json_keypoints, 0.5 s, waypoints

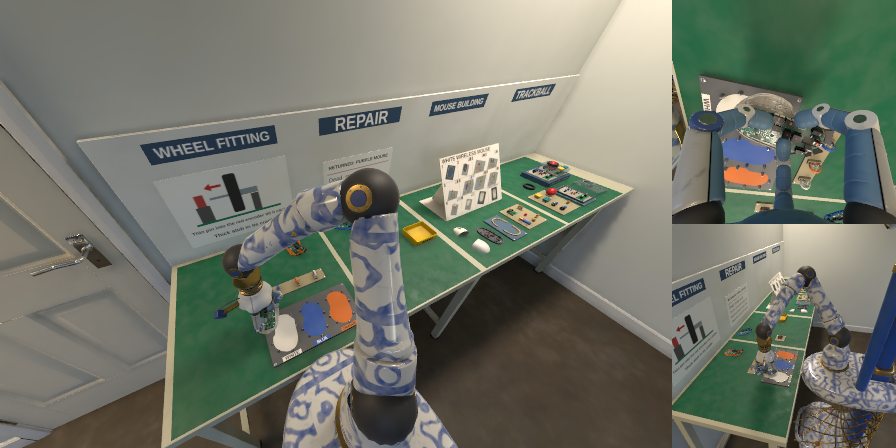R 405 153 920, 1 1 -100, 95 -30 1, 28, tips 0 -22 132, 19 10 132, -20 11 132. Base. Camera 15 112 1563, 67 -35 -66, -46 -89 0
{"arm": {"points": [403.7, 151.7, 1040.5, 382.3, 160.0, 920.2, 428.1, 145.4, 920.7], "thumb": [0.0, -21.9, 131.7], "index": [19.3, 9.9, 132.4], "middle": [-19.8, 10.8, 132.0]}, "base": [0.0, 0.0, 0.000]}

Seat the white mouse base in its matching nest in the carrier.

{"arm": {"points": [365.9, 129.8, 1009.5, 348.7, 132.5, 889.6, 382.0, 127.7, 889.5], "thumb": [0.0, -20.9, 130.2], "index": [13.9, 10.2, 130.2], "middle": [-14.3, 8.6, 128.9]}, "base": [-0.1, 0.0, 0.000]}
